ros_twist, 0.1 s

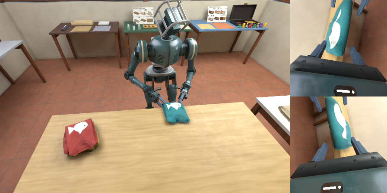R 403 -73 8, 80 57 -21, 25 0 97, 75. L 406 59 9, 79 -58 -22, -27 0 -96, 75. Base. Camera 1135 -337 842, -71 10 -70, 14 99 1

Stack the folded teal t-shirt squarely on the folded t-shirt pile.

right_twist: {linear: {x: 0.000, y: 0.000, z: 0.000}, angular: {x: 0.00, y: 0.00, z: 0.00}}
right_gripper: {position: 0.075}
left_twist: {linear: {x: 0.002, y: -0.005, z: 0.001}, angular: {x: 0.00, y: 0.00, z: 0.00}}
left_gripper: {position: 0.075}
cmd_vel: {linear: {x: 0.000, y: 0.000}, angular: {z: 0.00}}
